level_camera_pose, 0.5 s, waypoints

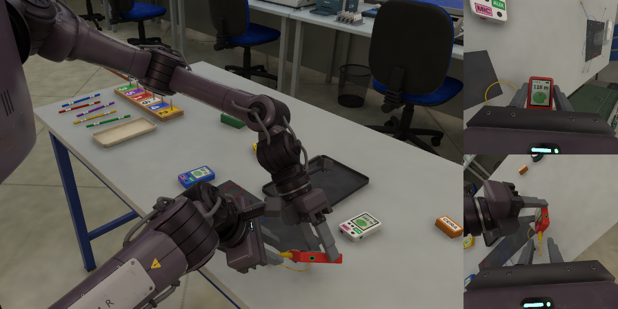R 77 530 529, 59 73 35, 12 35 -93, 27. L 176 565 559, 42 78 -46, 33 -61 -72, 49. Camera 636, 0 53 85, 100 0 0
R519633382559573535512535407027 L544641390542578454533439428049

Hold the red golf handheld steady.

L544641389542578454533439428039
